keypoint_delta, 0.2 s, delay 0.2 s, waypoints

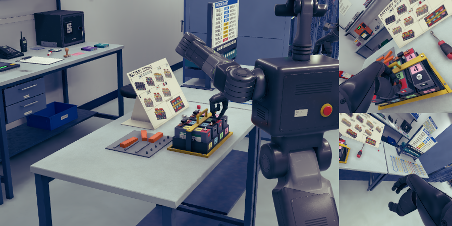R 689 439 2089, 0 100 1, -47 -1 88, 32, tips 15 24 124, 24 71 126, 6 70 125, -10 40 66, -22 39 60. L 215 674 1990, -7 100 1, 96 7 -27, 0, tips 17 -37 124, 17 -56 125, 7 -45 63, -10 -43 56, -22 -42 51. Base. Camera 792, 0 31 95, 100 0 0

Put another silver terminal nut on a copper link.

R501501501501499497496499504t500500501i500500500m501500500r499500500l500500499 L500501499498500500501500507t502485494i502515493m500500500r500500500l501501501 B500500500
